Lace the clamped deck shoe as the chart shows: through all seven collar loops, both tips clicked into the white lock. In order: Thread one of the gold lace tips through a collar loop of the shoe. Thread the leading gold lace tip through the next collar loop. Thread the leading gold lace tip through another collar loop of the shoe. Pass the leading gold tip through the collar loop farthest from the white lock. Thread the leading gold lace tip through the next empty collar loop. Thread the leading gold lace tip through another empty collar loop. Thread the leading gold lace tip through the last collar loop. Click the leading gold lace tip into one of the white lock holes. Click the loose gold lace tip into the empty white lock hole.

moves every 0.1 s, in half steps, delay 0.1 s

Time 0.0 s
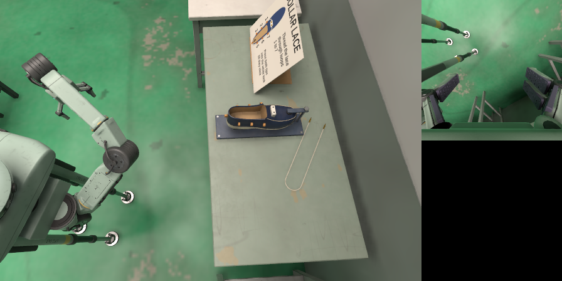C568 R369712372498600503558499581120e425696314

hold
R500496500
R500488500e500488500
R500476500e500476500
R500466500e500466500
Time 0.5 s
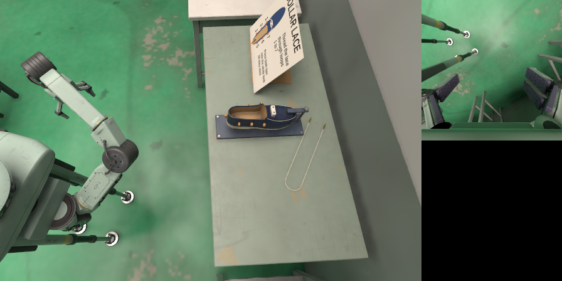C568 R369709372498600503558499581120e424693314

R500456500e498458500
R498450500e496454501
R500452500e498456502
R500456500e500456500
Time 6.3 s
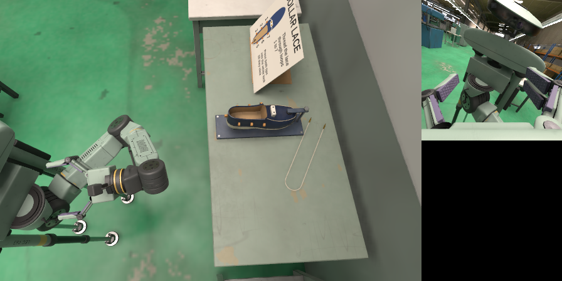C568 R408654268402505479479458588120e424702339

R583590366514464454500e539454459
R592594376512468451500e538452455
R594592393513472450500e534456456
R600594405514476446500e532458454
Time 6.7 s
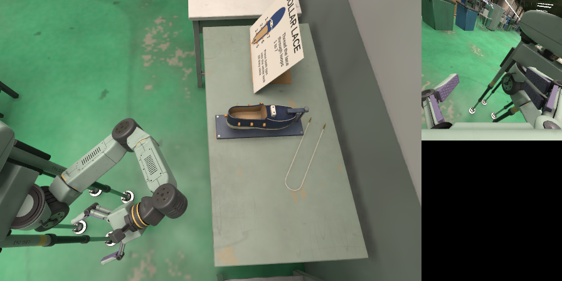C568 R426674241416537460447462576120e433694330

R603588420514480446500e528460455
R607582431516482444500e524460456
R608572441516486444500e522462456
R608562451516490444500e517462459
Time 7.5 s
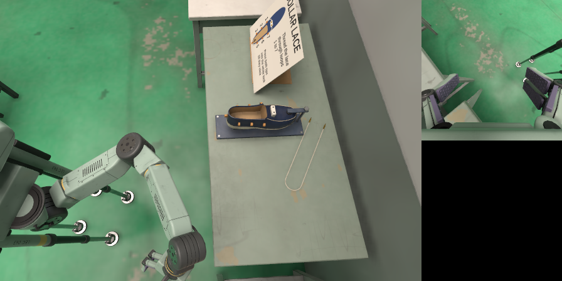C568 R471705218474590464421501561120e442679310

R593510487516500454500e507476467
R588502490515500456500e507476465
R579494492515502460500e505476468
R573488493514502462500e502476472
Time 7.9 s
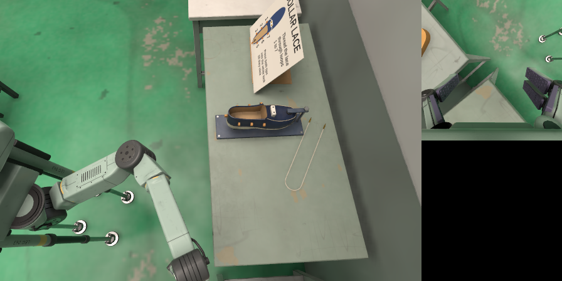C568 R491708215503597476424518563120e444675303

R564484495513502466500e501480476
R556480496512502470500e501482478
R546480495512502474500e500484482
R538482496509502477500e499486485
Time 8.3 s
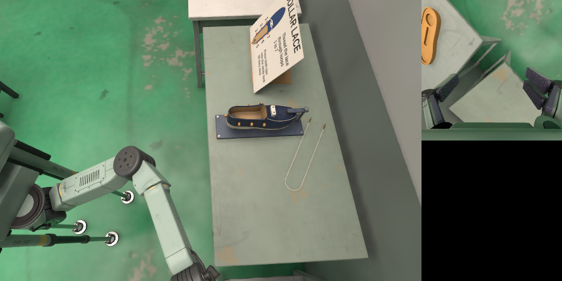C568 R504705215524596485431527567120e445672298

R531484498508500481500e501490488
R523488499505500487500
R515490497504500491500
hold
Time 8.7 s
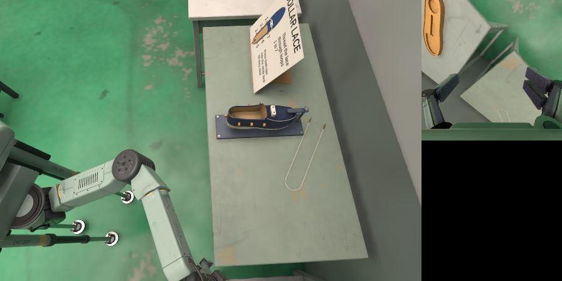C568 R510703214534593490435531569120e445670295

R502498500500500498500
hold
R500500500
hold
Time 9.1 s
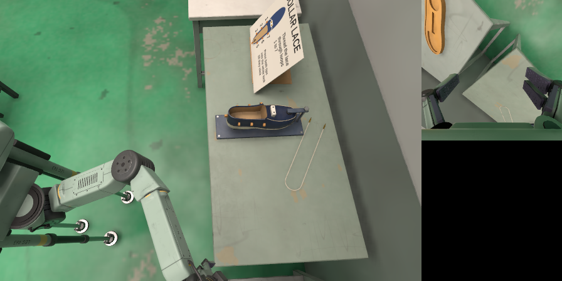C568 R510702214536593490436532570120e445670295

hold
B503503502
B507508504
B511513506
B515517507
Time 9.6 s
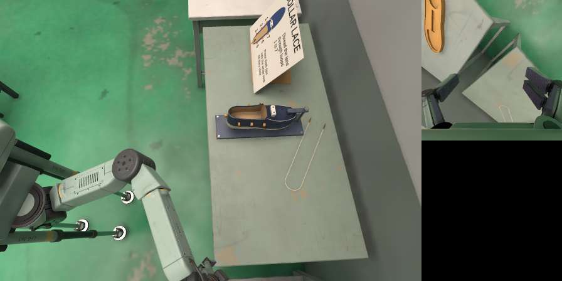C568 R513702217536593491435532569120e448670299

B518520509
B522524511
B525529514
B528532515
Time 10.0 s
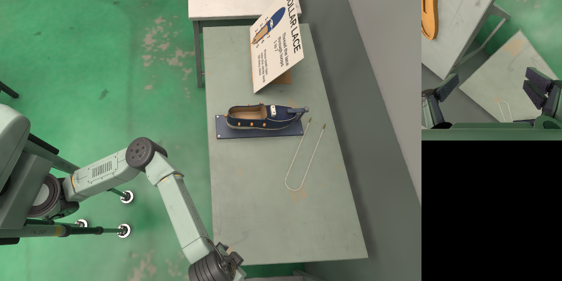C568 R526702230536593492433532567120e459670311

B531535516
B533537517
B535540519
B537542520
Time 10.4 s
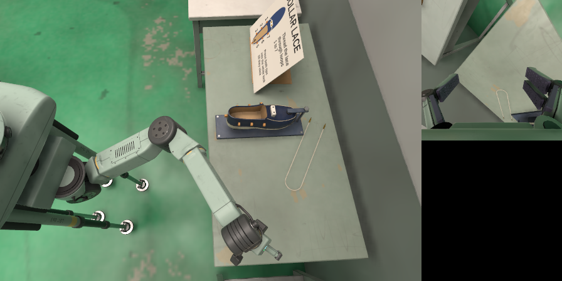C568 R545702252537593494430532564120e475670331

B537543520
B539545521
B539545521
B540546521
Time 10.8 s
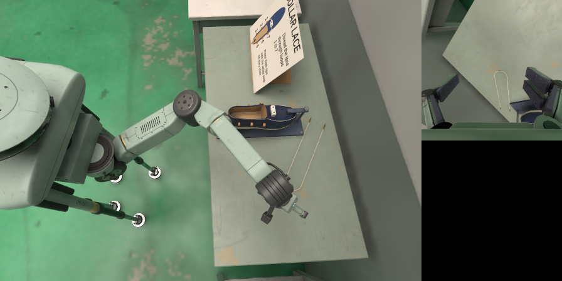C568 R567702281537593496426532559120e493670355

B538545521
B538544521
B537542520
B536540519
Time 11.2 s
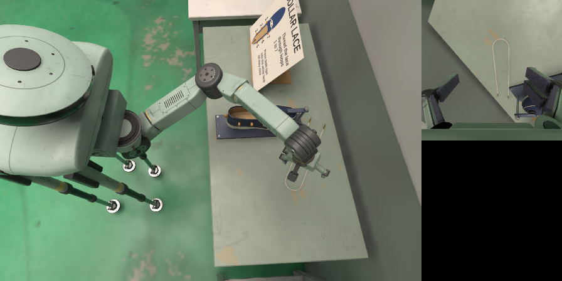C568 R588702312537593498422532554120e509670381

B534538517
B531535516
B529534516
B525530514
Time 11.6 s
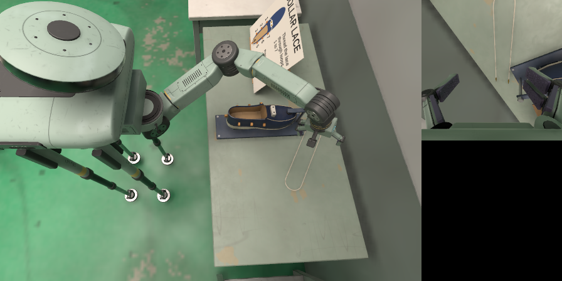C568 R605702338537593500420532550120e521670402

B523526512
B519521510
B516518509
B512514506
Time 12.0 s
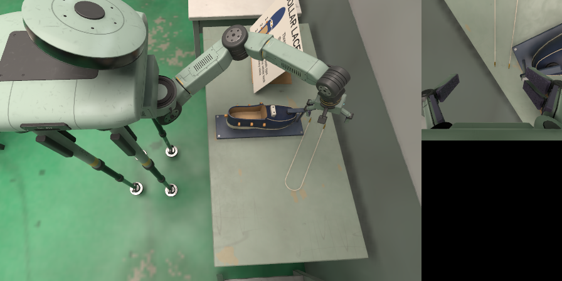C568 R614702356537593501418532548120e528670416

B508509504
B504504502
hold
hold
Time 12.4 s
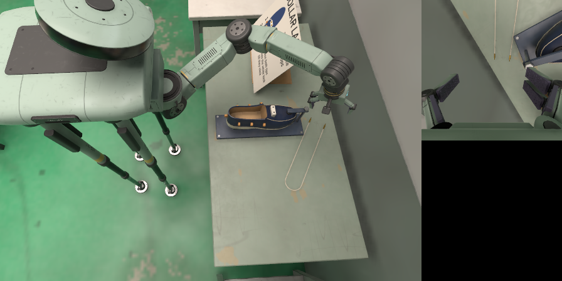C568 R617702362537593502418532547120e530670420

hold
hold
R518516501499498506460
R533532503496498511460
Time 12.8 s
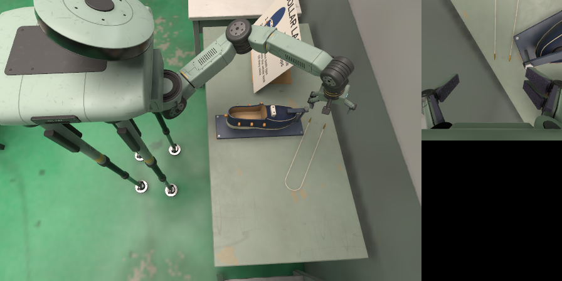C568 R617702362537593502417532547120e531671418

R538540501497498514460
R536538502497496514460
R531542502498498512460
R527546501499500513460
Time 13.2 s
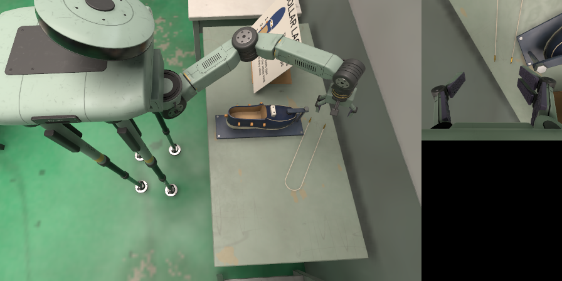C568 R625711363526597500413524544093e537676411

R521548500499502513460
R515550497502502513460
R513552498502502513460
R513552498502504513460
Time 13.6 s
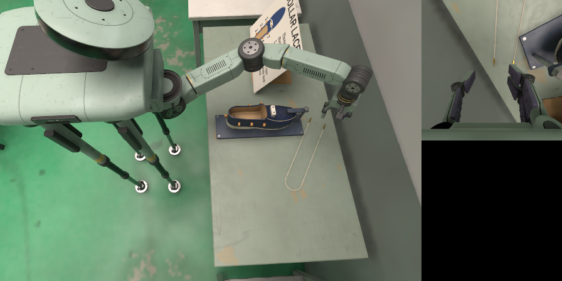C568 R630721363516599500412514545057e542681403

R510552499500504512464
R508552498500502512500
R507552499500502512500
R505552499502502513500
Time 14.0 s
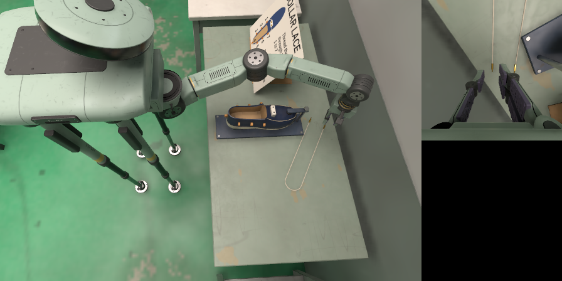C568 R632734362505600499412505547017e546687396

R503542499501500510500
R501528498501500505500
R500514500
hold
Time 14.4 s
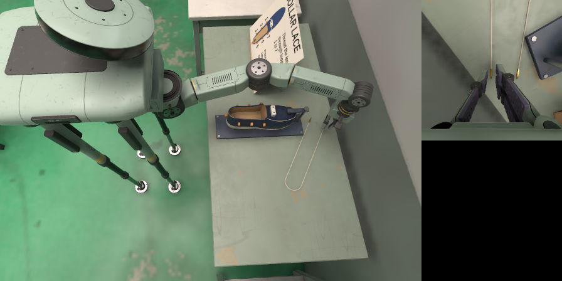C568 R632741362500600500412500548016e548690392

R502500501500500500500
hold
R500500500
R498504499
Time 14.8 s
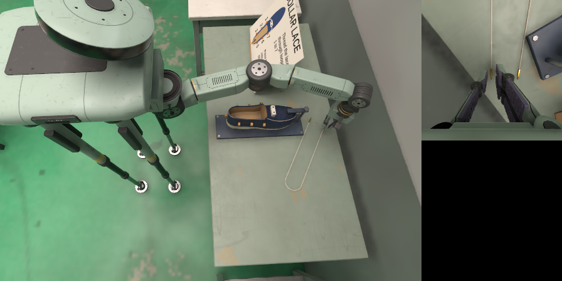C568 R633741362500600500412500548016e548690392

R499522495
R498538492
R498534492
R499518497
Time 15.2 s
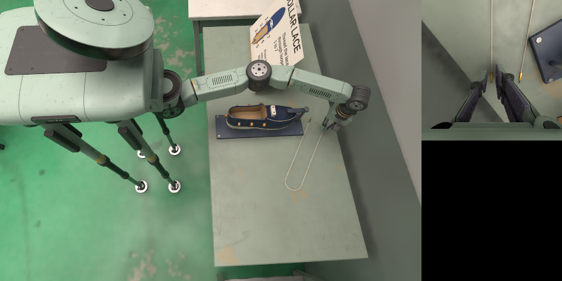C568 R632746361500600500412500548016e548693393

R500508500
R500510500
R500510500
R500508500
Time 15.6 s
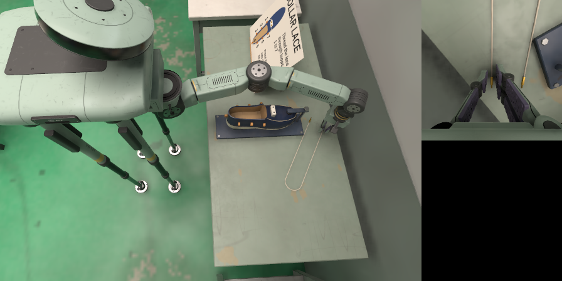C568 R632749361500600500412500548016e548694393

R500504500
hold
R500502500
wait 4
R500504500
R500506500
hold
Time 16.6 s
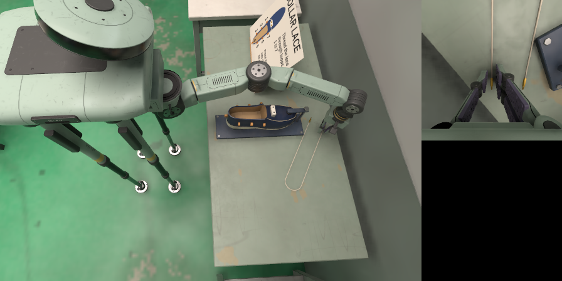C568 R632749361500600500412500548016e548695393

hold
R500506500500500500492
R500506500500500500492
R500506500500500500492
R500506500500500500491
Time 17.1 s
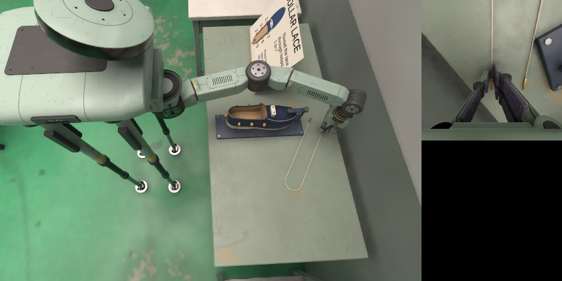C568 R632750361500600500412500548006e548695394

hold
hold
hold
hold
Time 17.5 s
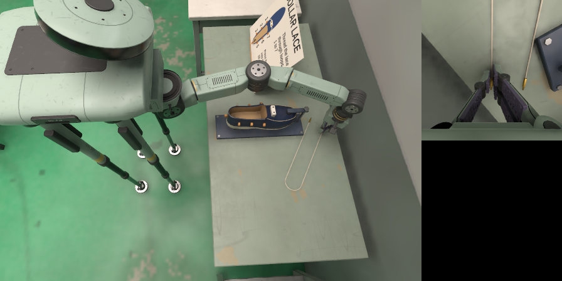C568 R632750361501600500412501548005e548695394

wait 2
R502480501500480491500
R501456503500458484500
R499444506497448480500
R501450507495446481500
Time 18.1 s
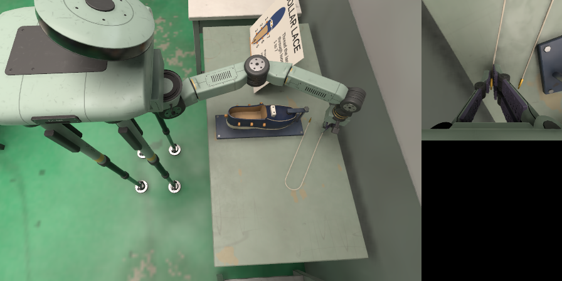C568 R632743361510599501404510525005e545690401

R501458510492446482500
R501462514491446483500
R501464519490446485500
R500466521487448486500
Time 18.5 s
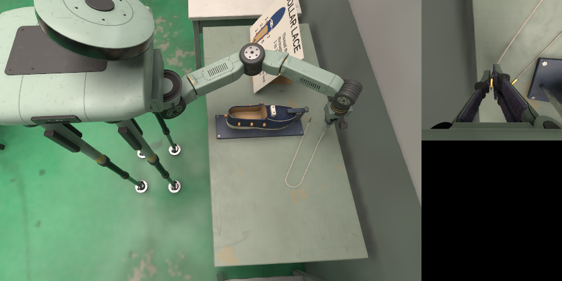C568 R632733365524597502405523479005e541686409

R501468523487448486500
R500468528487448486500
R500470532485450487500
R499474534485450487500
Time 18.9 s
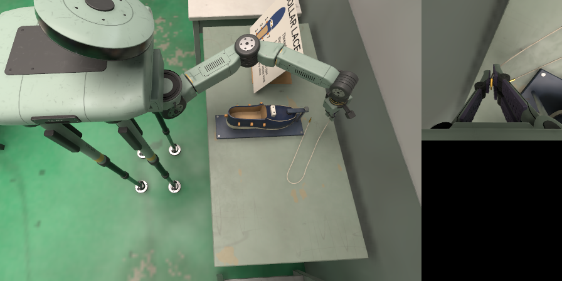C568 R632727370532595502420528447005e536682416

R500474537484448488500
R501474539484448488500e481498529
R500476544482448487500
R499480543482448487500
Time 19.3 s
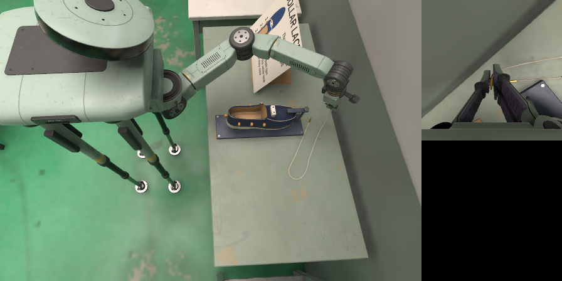C568 R632722379540592504449526418005e532681423

R499478546479448488500
R498480547479450488500
R499484550479450488500
R499486550478450490500
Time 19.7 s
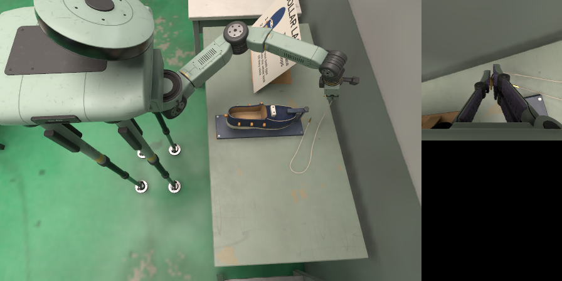C568 R632717390547588507491512401005e526680430

R497488549478452490500
R498492547480458491500
R498496531488474493500
R500498509497492498500
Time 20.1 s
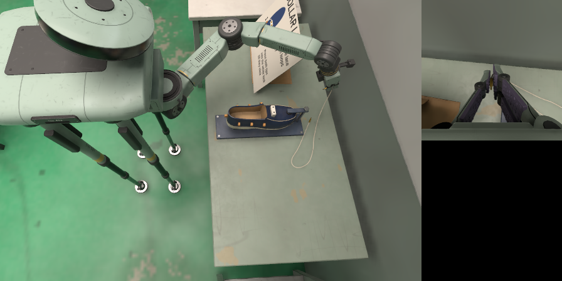C568 R631716398550587508516500401005e522681434

R500500500500498500500
hold
hold
hold
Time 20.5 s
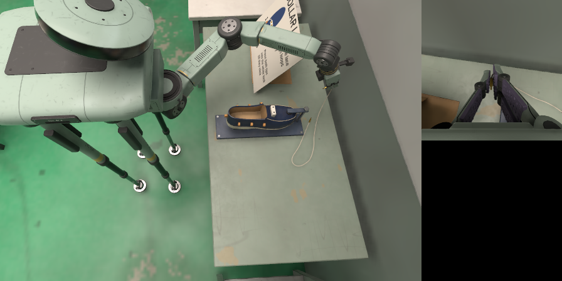C568 R631715398549586508517500401005e522681434

hold
hold
hold
B498501499
B493504497
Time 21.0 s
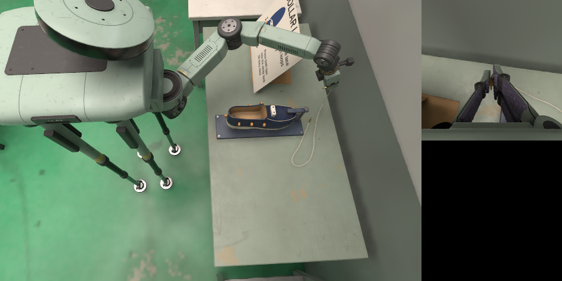C568 R631716398549587508517500401005e522681434

B485509493
B476515488
B467521484
B459526481
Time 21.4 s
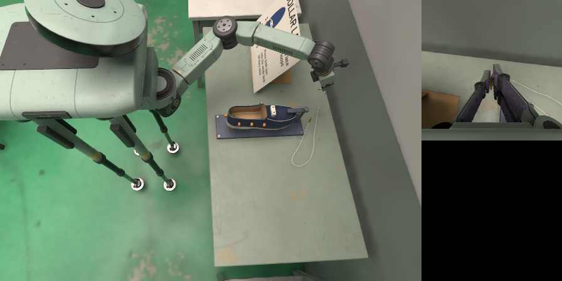C568 R622716396549587507513500401005e514681436

B454529478
B449533475
B446535474
R500500500 B443536473
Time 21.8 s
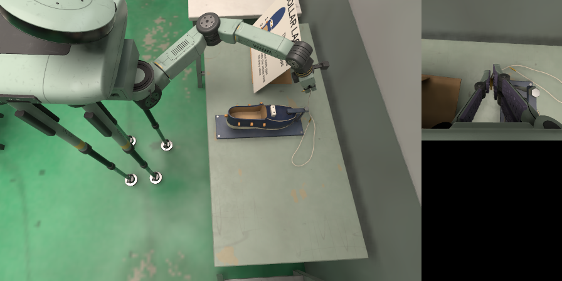C568 R601716393550587503506500400005e497681441

B444536473
B445536473
B447534474
B449532475
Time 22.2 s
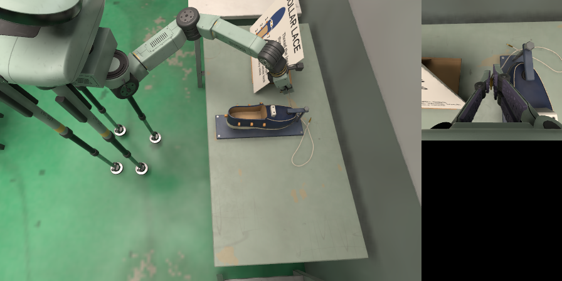C568 R578715392550586499498500400005e478681448

B454529478
B461525481
B468521485
B477515489
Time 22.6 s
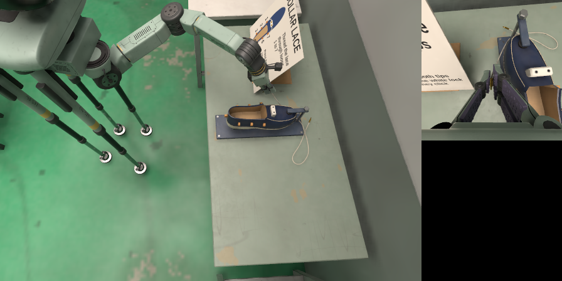C568 R561715393550586496492500400005e465681454

B485509493
hold
hold
hold
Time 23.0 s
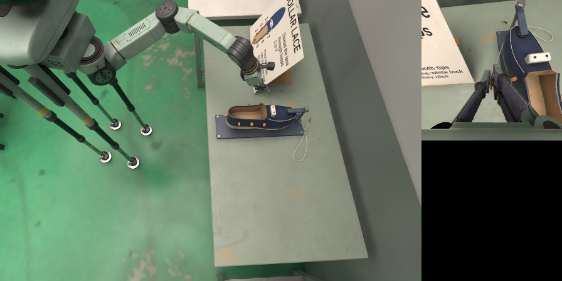C568 R558715393550586496491500400005e462681456

hold
hold
hold
hold
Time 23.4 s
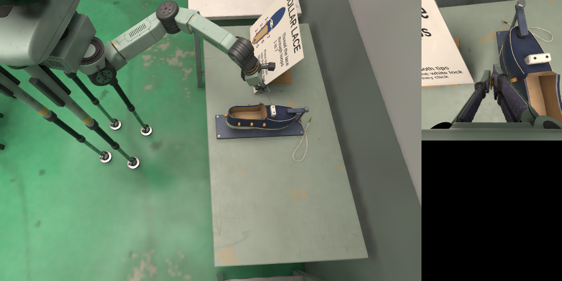C568 R558715393550587496491500400005e462681455

hold
hold
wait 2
R501522529501496498500
R502546556501492496500
